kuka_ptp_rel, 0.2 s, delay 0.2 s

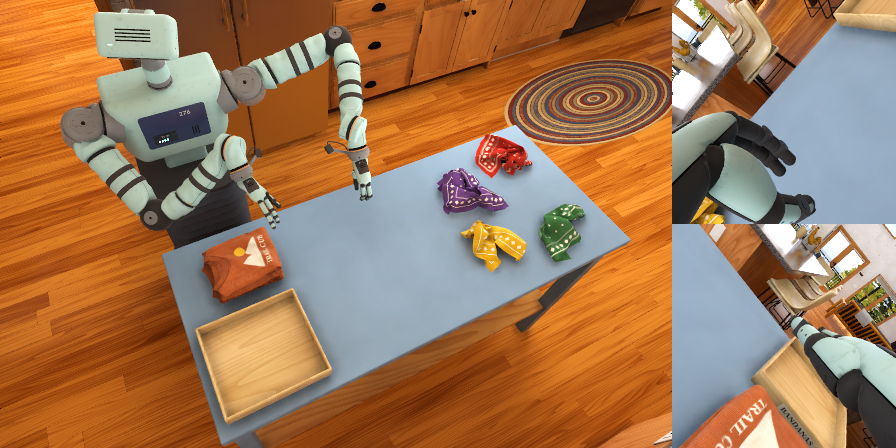R joints 63 -6 -53 103 65 -149 125, 389 146 1033, 16 2 -99, 97 17 16, 25, tips 47 87 62, 22 120 82, 4 129 86. L joints 59 110 -70 117 89 -41 46, 435 445 1022, 1 0 -100, -100 0 -1, 30, tips 12 -18 105, 18 -61 105, 3 -60 105. Torso joints 284. Base. Camera 1168 -17 2098, -50 26 -82, 43 90 3

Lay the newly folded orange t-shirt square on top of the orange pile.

R: PTP_REL {A1 1.68, A2 2.77, A3 -3.72, A4 -0.38, A5 -0.20, A6 3.58, A7 2.51}
R: GRIP(25.2)
L: PTP_REL {A1 -0.10, A2 -0.12, A3 -0.08, A4 -0.07, A5 -0.19, A6 0.12, A7 0.05}
L: GRIP(30.0)
SET_torso({t1 0.9})
